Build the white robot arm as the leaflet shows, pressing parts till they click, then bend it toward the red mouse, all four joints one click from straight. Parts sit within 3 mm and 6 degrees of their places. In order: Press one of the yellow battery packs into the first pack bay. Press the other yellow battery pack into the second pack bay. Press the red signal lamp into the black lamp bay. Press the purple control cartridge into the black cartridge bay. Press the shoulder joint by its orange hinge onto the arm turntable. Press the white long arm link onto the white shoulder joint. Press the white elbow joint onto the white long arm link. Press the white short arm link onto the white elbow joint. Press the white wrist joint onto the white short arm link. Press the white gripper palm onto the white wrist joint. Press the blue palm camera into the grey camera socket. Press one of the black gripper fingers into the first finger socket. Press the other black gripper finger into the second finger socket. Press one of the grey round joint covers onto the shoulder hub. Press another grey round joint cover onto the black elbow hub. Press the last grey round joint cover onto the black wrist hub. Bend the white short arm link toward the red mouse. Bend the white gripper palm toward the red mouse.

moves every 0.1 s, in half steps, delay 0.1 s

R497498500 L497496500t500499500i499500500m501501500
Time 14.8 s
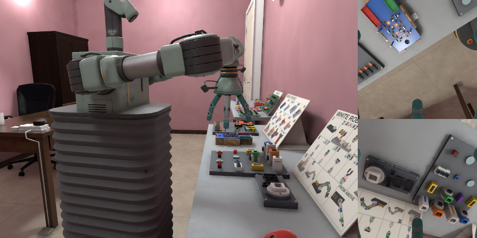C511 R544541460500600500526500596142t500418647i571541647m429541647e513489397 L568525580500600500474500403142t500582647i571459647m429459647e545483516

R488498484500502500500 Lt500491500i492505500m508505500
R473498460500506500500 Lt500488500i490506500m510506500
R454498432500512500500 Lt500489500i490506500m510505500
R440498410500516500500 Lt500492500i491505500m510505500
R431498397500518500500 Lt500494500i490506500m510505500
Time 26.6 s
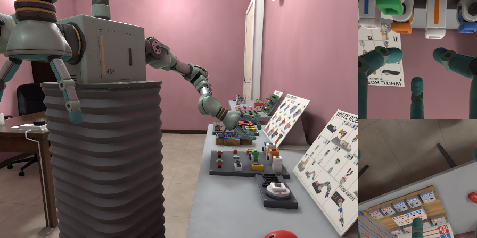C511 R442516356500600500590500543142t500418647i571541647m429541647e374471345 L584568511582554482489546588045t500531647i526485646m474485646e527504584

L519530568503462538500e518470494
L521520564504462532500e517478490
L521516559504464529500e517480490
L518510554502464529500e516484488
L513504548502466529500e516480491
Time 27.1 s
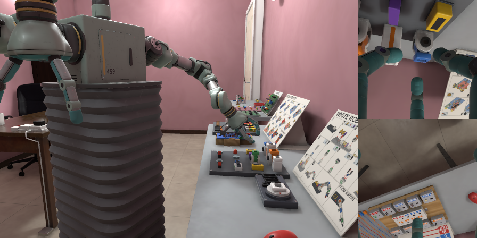C511 R442516356500600500590500543142t500418647i571541647m429541647e374471345 L588575527565576505451537579045t500531647i526485646m474485646e531496583

L508500541499466528500e514482492
L505496536498468527500e514484489
L502494529494468525500e513484490
L498490524492470523500e511484492
L496488518492470523500e511486492
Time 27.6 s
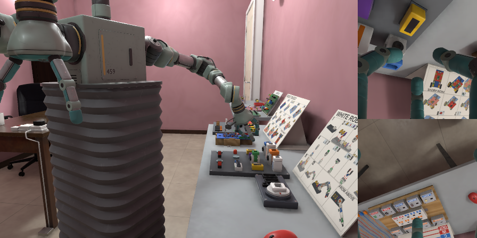C511 R442516356500600500590500543142t500418647i571541647m429541647e374471345 L589576536544588517425525562045t500531647i526485646m474485646e534491582

L495484514491472522500e511484492
L494482509488474521500
L495480506487476520500
L492480503487478520500
L493480500489480518500e506488495
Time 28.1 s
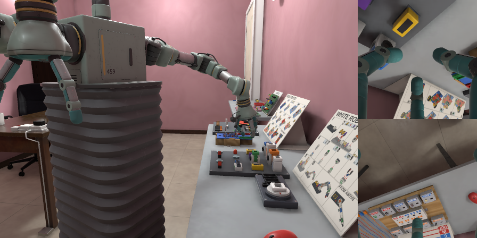C511 R442516356500600500590500543142t500418647i571541647m429541647e374471345 L588573539524596517411515542045t500531647i526485646m474485646e536487581

L493480498488482517500e508486494
L495478494488482514500e506486495
L495478494487484512500e505490496
L494478492488486511500
L495480494490486510500
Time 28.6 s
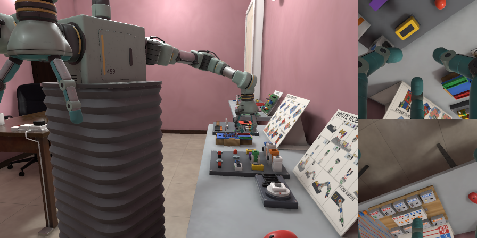C511 R442516356500600500590500543142t500418647i571541647m429541647e374471345 L586569538511599510405507529045t500531647i526485646m474485646e536484581

L496482491490488510500
L497482492492490509500
L497484492492492506500
L496486495494494505500
L498490497494494505500
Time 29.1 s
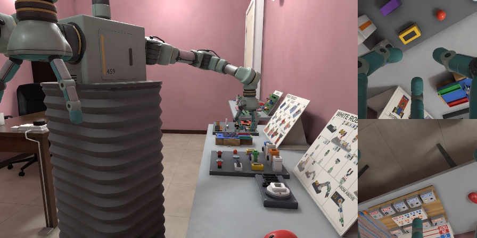C511 R442516356500600500590500543142t500418647i571541647m429541647e374471345 L585565536502600503402502519045t500531647i526485646m474485646e536483581

L498492497
L498492497497498502500e506494495
hold
hold
hold
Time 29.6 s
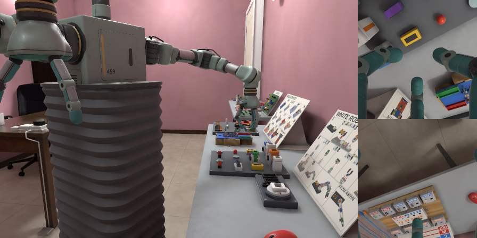C511 R442516356500600500590500543142t500418647i571541647m429541647e374471345 L585564535500600500401500517045t500531647i526485646m474485646e537482581

hold
hold
hold
L499498498
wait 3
L502522499
L506548498
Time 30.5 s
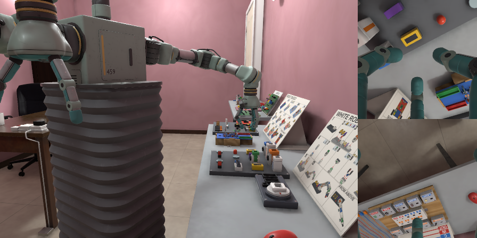C511 R442516356500600500590500543142t500418647i571541647m429541647e374471345 L585564534500600500401500517045t500531647i526485646m474485646e537482581

L509576496
L511586494
L506592495
L503590498
L500574500
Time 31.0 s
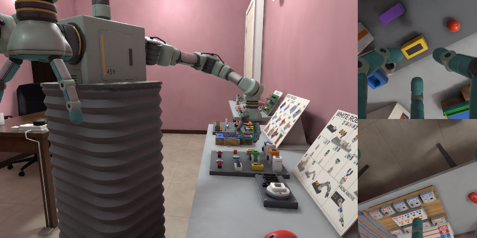C511 R443516356500600500590500543142t500418647i571541647m429541647e374471345 L588581533499600500401499517045t500531647i526485646m474485646e541489575

L498554501
L498528501
hold
hold
hold
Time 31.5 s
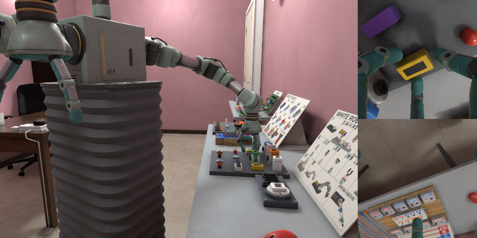C511 R442516356500600500590500543142t500418647i571541647m429541647e374471345 L588593533500600500401500517045t500531647i526485646m474485646e543494570

L498498501
Lt500494500i492504500m508505500
hold
hold
hold
Li498501500
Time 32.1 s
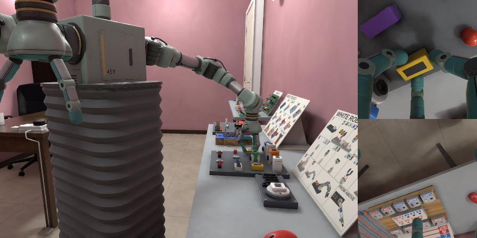C511 R442516356500600500590500543142t500418647i571541647m429541647e374471345 L588593533500600500401500517030t500525647i519489647m481489647e543494570

Lt500499500i497502500m502501500
Lt500498500m503502500
Lt500497500i496503499m504503499
Li496503498
Lt500497499m505503498
Li495503497m505502497
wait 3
L497486500
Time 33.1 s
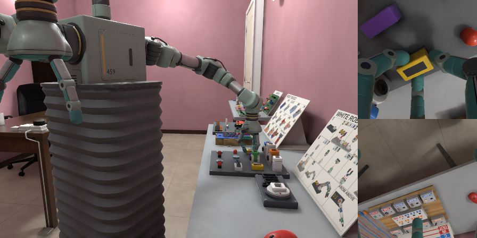C511 R442516356500600500590500543142t500418647i571541647m429541647e374471345 L588593533500600500401500517028t500524647i518490646m482490646e543494570

L497474500
L500458500
L499448498
L497430482
L497418462
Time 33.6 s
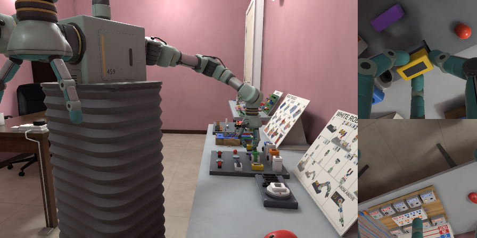C511 R442516356500600500590500543142t500418647i571541647m429541647e374471345 L588585533500600500401500517028t500524647i518490646m482490646e542491573

L495424429
L492440406e530484460
L490458386e540494440
L490470380
L491484377
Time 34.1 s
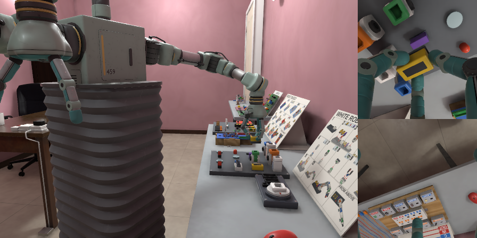C511 R442516356500600500590500543142t500418647i571541647m429541647e374471345 L587571513500600500401500517028t500524647i518490646m482490646e546487568

L491490377
L491494377
L489496378
L489502378
L490506380
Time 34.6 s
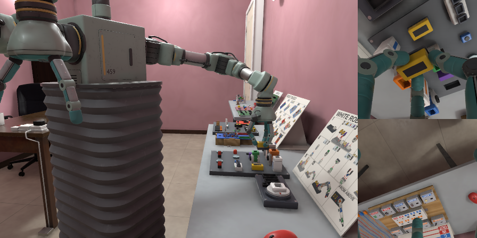C511 R442516356500600500590500543142t500418647i571541647m429541647e374471345 L585570484500600500401500517028t500524647i518490646m482490646e555490548

L490514380
L491522384
L491540394
L493554413
L494558445
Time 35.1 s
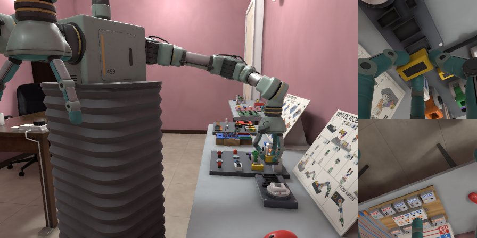C511 R442516356500600500590500543142t500418647i571541647m429541647e374471345 L583576457499600500401499517028t500524647i518490646m482490646e558495522

L498550474
L498532494
L498512501499500498500
hold
L500496503
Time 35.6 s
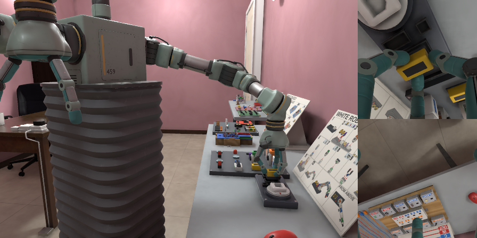C511 R442516356500600500590500543142t500418647i571541647m429541647e374471345 L582585451500600500401500517028t500524647i518490646m482490646e556501512

hold
L500498503
L497500502500502503500
L496502505
L497504502500500503500
L500504503
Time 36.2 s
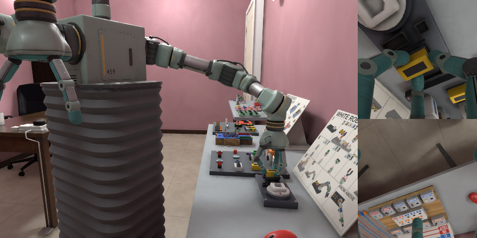C511 R442516356500600500590500543142t500418647i571541647m429541647e374471345 L582586451499600500402499517028t500524647i518490646m482490646e556502512

L498504501
L500504503
L500506503
L500508503
L498508501
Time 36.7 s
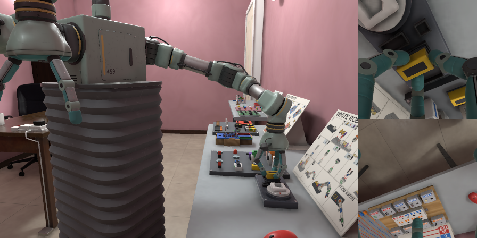C511 R442516356500600500590500543142t500418647i571541647m429541647e374471345 L582588451498600500401498517028t500525647i518491646m482490646e556503512

L500508503
Lt500499499i500497501m500498501
Lt500498498i500495502m500496502
Lt500496498i500493503m500495503
Lt500495498i499494502m501495503
